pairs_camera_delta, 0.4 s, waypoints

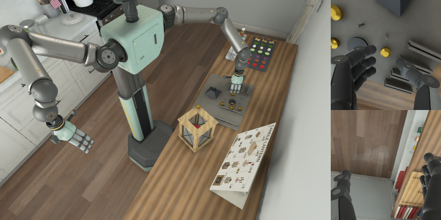R -402 146 880, 6 61 79, 97 16 -20, 126, tips 0 -75 145, 23 74 147, 0 74 147, -23 74 147. L 506 -157 1474, 7 60 79, 16 -79 59, 35, tips 0 27 145, 23 -26 146, 0 -26 147, -23 -25 146. Base. Camera 1188, -6 -60 -80

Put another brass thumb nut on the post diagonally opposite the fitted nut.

R: position x=+0 y=+0 z=+0 middle middle_x=+0 middle_y=+0 middle_z=+0 ring ring_x=+0 ring_y=+0 ring_z=+0 | L: position x=+1 y=+31 z=+41 rotation rx=+0.0 ry=+0.1 rz=+0.1 thumb thumb_x=+0 thumb_y=+1 thumb_z=+0 index index_x=+0 index_y=+1 index_z=+0 middle middle_x=+0 middle_y=+0 middle_z=+0 ring ring_x=+0 ring_y=+0 ring_z=+0 | base forward=+0 left=+0 turn_left=+0.0
